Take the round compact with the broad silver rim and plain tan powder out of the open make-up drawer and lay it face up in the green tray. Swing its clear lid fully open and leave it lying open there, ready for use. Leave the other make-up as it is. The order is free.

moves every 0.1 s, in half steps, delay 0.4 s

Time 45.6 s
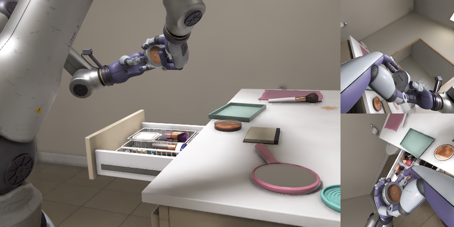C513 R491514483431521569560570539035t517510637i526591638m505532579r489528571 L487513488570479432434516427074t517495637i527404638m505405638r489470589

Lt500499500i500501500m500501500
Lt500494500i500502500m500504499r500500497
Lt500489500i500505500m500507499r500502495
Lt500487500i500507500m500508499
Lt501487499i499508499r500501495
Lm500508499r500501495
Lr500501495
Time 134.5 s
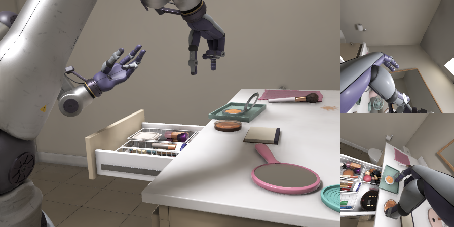C513 R525522475500600501571499571050t517501637i527600638m506536598r489531588 L470510507567435464450497413085t517500637i527398638m506398638r489470588

done
